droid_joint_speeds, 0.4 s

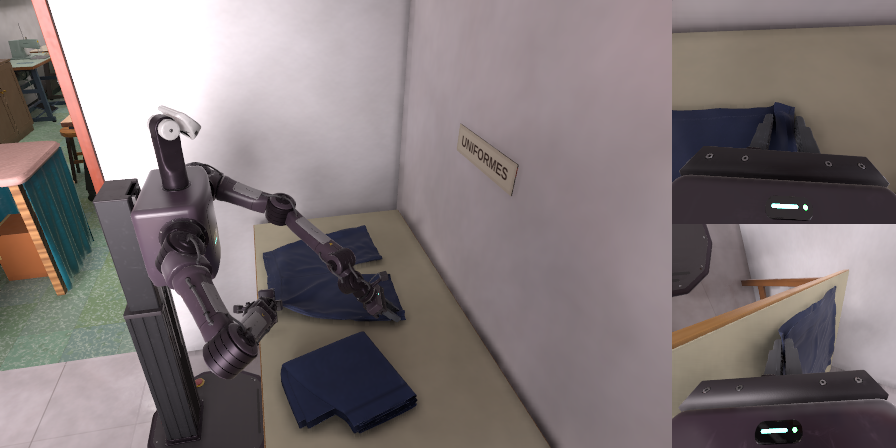R joints 59 65 -113 131 -6 -8 -53, 284 -17 32, 15 80 -58, 0 59 81, 4. L joints 71 -13 -102 39 -32 -36 -62, 688 -137 18, 72 -10 -69, -17 -98 -3, 31. Torso joints 711. Base. Camera 300 -1173 1033, 15 84 -52, 98 -19 -1

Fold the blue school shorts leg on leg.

[0.00, 0.00, 0.00, 0.00, 0.00, 0.00, 0.00, 0.95, -0.01, 0.02, -0.02, 0.00, 0.02, 0.01, -0.01, 0.85, 0.000, 0.000, 0.000, 0.000]
